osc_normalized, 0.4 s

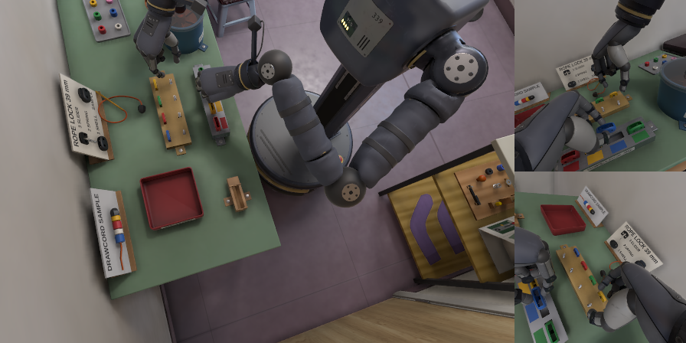R 542 -197 101, -17 14 -98, 95 30 -12, 23, tips 15 20 124, 15 73 125, 7 43 74, -10 41 66, -21 39 59. L 478 -113 87, -1 -39 -92, -95 29 -12, 3, tips 15 -32 124, 16 -57 125, 6 -44 68, -9 -41 60, -21 -40 54. Base. Camera 708 272 812, -28 -16 -95, -82 55 15

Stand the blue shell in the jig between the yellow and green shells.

[-0.025, -0.152, -0.099, -0.201, -0.238, 0.034, 0.51, 0.000, 0.000, 0.000, 0.000, 0.000, 0.000, 0.000, 0.000, 0.000, 0.000, -0.007, 0.007, 0.000, 0.000, 0.000, -0.026, -0.044, -0.142, -0.135, 0.200, 0.014, 0.99, 0.000, 0.000, 0.000, 0.004, -0.007, 0.003, 0.000, 0.000, 0.000, -0.005, -0.005, -0.006, 0.000, 0.000, 0.000, 0.000, 0.000, 0.000]
